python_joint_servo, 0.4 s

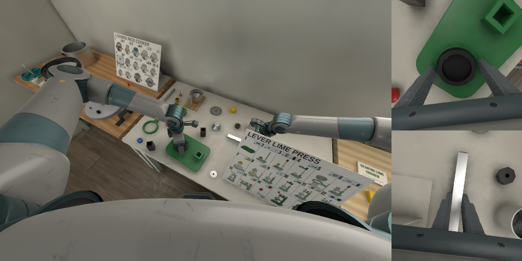R joints 71 60 -108 117 -116 44 -1, 491 -263 18, 15 31 -94, 91 -42 0, 19. L joints 80 28 -114 120 -113 70 23, 446 101 40, 0 0 -100, -97 -26 0, 93. Torso joints 774. Base. Camera 125 1 704, 53 2 -85, 4 -100 0
right.servo_j([1.241, 1.052, -1.892, 2.038, -2.028, 0.776, -0.016])
right.gripper.move(0.019)
left.servo_j([1.398, 0.490, -1.998, 2.088, -1.978, 1.220, 0.393])
left.gripper.move(0.093)
torso.move(0.774)
base.move(0.000, 0.000, 0.000)

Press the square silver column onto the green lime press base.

right.servo_j([1.354, 1.011, -1.867, 2.082, -1.967, 0.954, 0.133])
right.gripper.move(0.000)
left.servo_j([1.464, 0.588, -1.947, 2.124, -1.914, 1.209, 0.385])
